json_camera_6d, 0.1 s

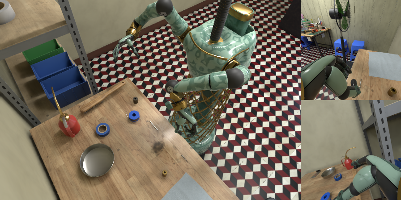R -113 -209 981, 22 95 -20, -96 17 -23, 81, tips 13 -10 103, 18 89 104, 3 90 105. L 132 144 813, -25 93 27, -96 -27 3, 9, tips 14 -23 90, 15 -54 91, 5 -36 62. Camera 865, 0 -58 -82
{"right": {"position": [-0.113, -0.209, 0.981], "rotation": [0.182, -0.240, -0.953, -0.958, 0.175, -0.227], "gripper": 0.081, "thumb": [0.013, -0.010, 0.103], "index": [0.018, 0.089, 0.104], "middle": [0.003, 0.090, 0.105]}, "left": {"position": [0.132, 0.144, 0.813], "rotation": [-0.099, 0.255, -0.962, -0.963, -0.266, 0.029], "gripper": 0.009, "thumb": [0.014, -0.023, 0.090], "index": [0.015, -0.054, 0.091], "middle": [0.005, -0.036, 0.062]}}

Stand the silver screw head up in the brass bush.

{"right": {"position": [-0.113, -0.209, 0.981], "rotation": [0.184, -0.241, -0.953, -0.958, 0.175, -0.229], "gripper": 0.081, "thumb": [0.013, -0.010, 0.103], "index": [0.018, 0.089, 0.104], "middle": [0.003, 0.090, 0.105]}, "left": {"position": [0.137, 0.178, 0.835], "rotation": [0.034, 0.309, -0.950, -0.997, -0.056, -0.054], "gripper": 0.010, "thumb": [0.015, -0.023, 0.091], "index": [0.015, -0.056, 0.092], "middle": [0.004, -0.036, 0.062]}}
